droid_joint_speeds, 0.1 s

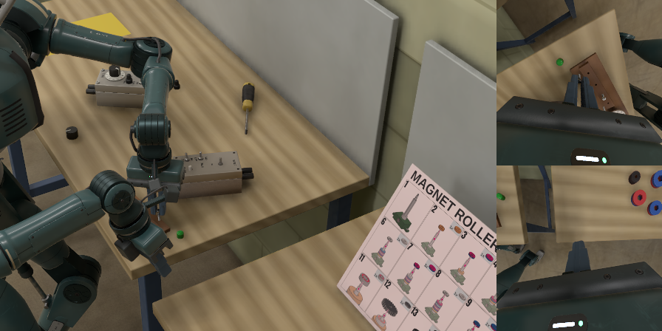R joints 83 73 -77 116 -99 78 -5, 466 -315 146, 36 9 -93, 71 -67 21, 0. L joints 78 3 -84 88 -102 95 -10, 411 -67 69, 1 0 -100, -100 5 -1, 8. Torso joints 399. Base. Camera 687 -1362 1247, -5 78 -63, 100 8 2

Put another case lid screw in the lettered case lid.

[0.00, 0.01, 0.00, 0.00, 0.00, -0.01, -0.01, 1.00, 0.10, 0.26, 0.15, 0.27, 0.13, 0.16, 0.37, 0.94, 0.000, 0.000, 0.000, 0.00]
